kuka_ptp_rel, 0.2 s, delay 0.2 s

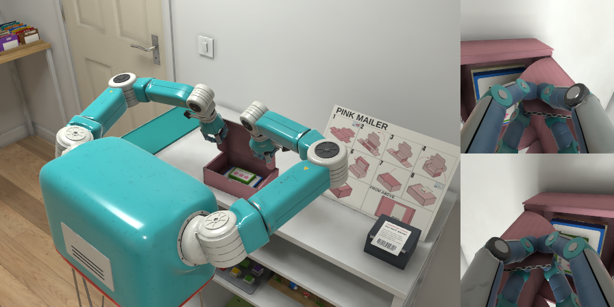R joints 100 40 -78 100 -103 79 125, 522 -60 154, 45 6 -89, -67 68 -29, 1, tips 0 -7 123, 8 0 123, 0 7 123, -8 0 123. L joints 88 47 -64 110 -109 96 136, 497 131 153, 43 5 -90, 49 83 28, 1, tips 0 7 123, 7 0 123, 0 -7 123, -8 0 122. Torso joints 384. Base. Camera -468 -719 968, 64 53 -56, 64 -77 1

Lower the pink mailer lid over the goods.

R: PTP_REL {A1 -2.03, A2 -0.09, A3 -3.92, A4 7.79, A5 -14.53, A6 2.30, A7 8.61}
R: GRIP(0.0)
L: PTP_REL {A1 -1.42, A2 -0.88, A3 -5.31, A4 6.94, A5 -12.41, A6 2.44, A7 5.88}
L: GRIP(0.0)
